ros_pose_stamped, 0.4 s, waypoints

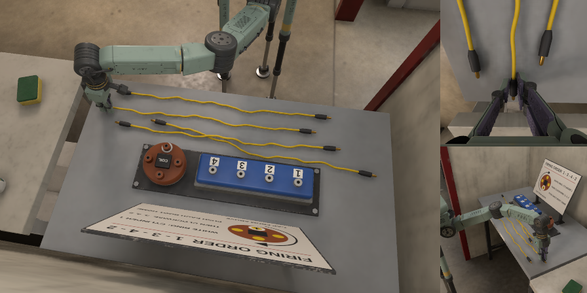R 579 -561 32, -3 -15 -99, 98 -19 0, 15. Base. Camera 1116 -191 922, -38 0 -93, 6 100 -2
pose: {position: {x: 0.5793, y: -0.5615, z: 0.0321}, orientation: {x: 0.770, y: 0.633, z: -0.060, w: 0.051}}
gripper: {position: 0.0146}
base: {forward: 0.0000, left: 0.0000, turn_left: 0.000}

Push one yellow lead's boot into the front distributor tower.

pose: {position: {x: 0.5998, y: -0.5309, z: 0.0884}, orientation: {x: 0.810, y: 0.579, z: -0.031, w: 0.093}}
gripper: {position: 0.0000}
